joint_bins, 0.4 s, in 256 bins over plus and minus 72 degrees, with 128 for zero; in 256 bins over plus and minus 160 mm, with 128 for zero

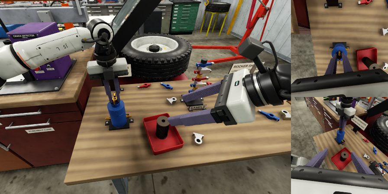R joints 57 33 -38 121 -100 84 -1, 428 -8 253, 21 69 -69, 96 -29 0, 97. L joints 89 45 -81 89 -91 99 74, 509 254 159, 0 0 -100, 49 -87 0, 20. Torso joints 349. Base. Head 15 41. Camera 151 22 526, 72 20 -66, 26 -96 0

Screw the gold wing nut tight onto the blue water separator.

128 128 128 128 128 128 128 194 128 128 128 127 128 129 128 119 128 128 128 128 128 128
